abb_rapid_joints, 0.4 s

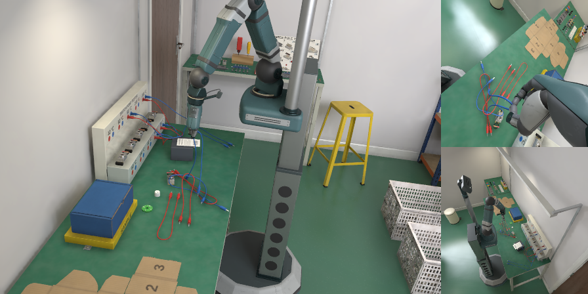R joints -51 21 127 24 -42, 302 282 1096, 10 -51 -85, 1 86 -51, 0, tips 17 39 107, 19 52 109, 7 45 63. Torso joints 830. Base. Camera -49 1718 1824, 15 -87 -47, -97 -21 8
MoveAbsJ [-51.0,21.2,127.3,23.6,-41.9], vmax, fine, tool0;
g_MoveTo 0.0;
Set_thumb [17.5,39.2,107.1];
Set_index [18.9,52.0,108.6];
Set_middle [6.7,45.2,62.5];
Set_torso [830.3];
Set_base [0.0,0.0,0.0];

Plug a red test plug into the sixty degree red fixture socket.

MoveAbsJ [-51.1,21.4,127.1,23.7,-41.8], vmax, fine, tool0;
Set_thumb [18.9,50.9,100.5];
Set_index [21.5,40.6,101.1];
Set_middle [6.7,44.4,63.2];
